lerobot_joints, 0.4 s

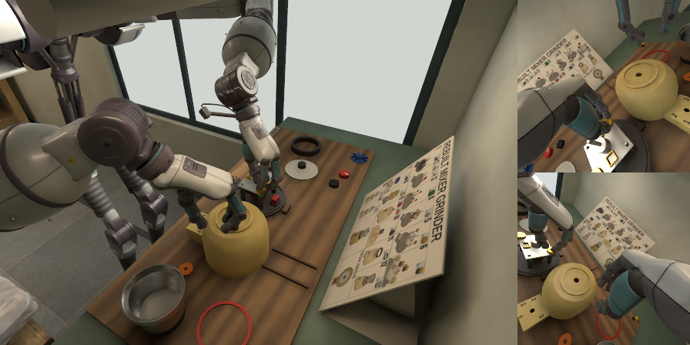R joints 66 46 -40 104 60 -75 10, 745 -215 196, 0 0 -100, 86 51 0, 27, tips 22 34 153, 33 82 155, 9 82 155. L joints 110 34 -109 106 52 -54 68, 723 8 128, -1 0 -100, -94 34 1, 10, tips 21 -45 153, 33 -69 154, 10 -82 158. Torso joints 517. Base. Camera 1026 -507 629, -40 67 -62, 87 50 -2
{"right_j1.pos": 65.9, "right_j2.pos": 46.4, "right_j3.pos": -39.9, "right_j4.pos": 104.4, "right_j5.pos": 59.5, "right_j6.pos": -74.9, "right_j7.pos": 10.2, "right_grip.pos": 23, "right_thumb_x.pos": 21.6, "right_thumb_y.pos": 33.9, "right_thumb_z.pos": 152.8, "right_index_x.pos": 33.5, "right_index_y.pos": 81.7, "right_index_z.pos": 154.7, "right_middle_x.pos": 8.9, "right_middle_y.pos": 81.8, "right_middle_z.pos": 154.6, "left_j1.pos": 110.0, "left_j2.pos": 34.5, "left_j3.pos": -108.8, "left_j4.pos": 106.0, "left_j5.pos": 51.7, "left_j6.pos": -54.0, "left_j7.pos": 68.4, "left_grip.pos": 8, "left_thumb_x.pos": 21.3, "left_thumb_y.pos": -45.2, "left_thumb_z.pos": 153.3, "left_index_x.pos": 33.2, "left_index_y.pos": -69.4, "left_index_z.pos": 154.1, "left_middle_x.pos": 9.8, "left_middle_y.pos": -81.6, "left_middle_z.pos": 158.5, "t1.pos": 517.1, "forward.pos": 0.0, "left.pos": 0.0, "turn_left.pos": 0.0}

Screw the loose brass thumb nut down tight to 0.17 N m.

{"right_j1.pos": 65.7, "right_j2.pos": 46.3, "right_j3.pos": -40.1, "right_j4.pos": 104.2, "right_j5.pos": 59.5, "right_j6.pos": -74.7, "right_j7.pos": 10.0, "right_grip.pos": 23, "right_thumb_x.pos": 21.7, "right_thumb_y.pos": 33.8, "right_thumb_z.pos": 152.8, "right_index_x.pos": 33.1, "right_index_y.pos": 81.4, "right_index_z.pos": 154.4, "right_middle_x.pos": 8.9, "right_middle_y.pos": 82.0, "right_middle_z.pos": 154.7, "left_j1.pos": 106.6, "left_j2.pos": 25.5, "left_j3.pos": -104.6, "left_j4.pos": 103.2, "left_j5.pos": 49.8, "left_j6.pos": -86.4, "left_j7.pos": 108.6, "left_grip.pos": 4, "left_thumb_x.pos": 21.4, "left_thumb_y.pos": -45.0, "left_thumb_z.pos": 153.3, "left_index_x.pos": 34.1, "left_index_y.pos": -70.1, "left_index_z.pos": 154.6, "left_middle_x.pos": 8.7, "left_middle_y.pos": -71.6, "left_middle_z.pos": 154.9, "t1.pos": 518.4, "forward.pos": -0.1, "left.pos": 0.1, "turn_left.pos": 0.0}
